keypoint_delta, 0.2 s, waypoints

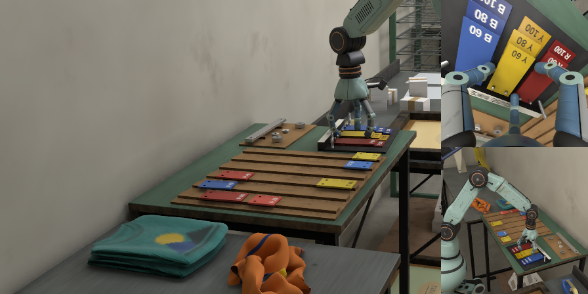R 331 527 1953, 4 100 -2, -37 0 -93, 76, tips 0 -46 147, 41 24 146, -40 23 146. Base. Camera 559, -2 27 96, 100 7 0

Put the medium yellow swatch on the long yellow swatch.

R500500501502500503499498495t500495499i501500500m499500500 B500500500
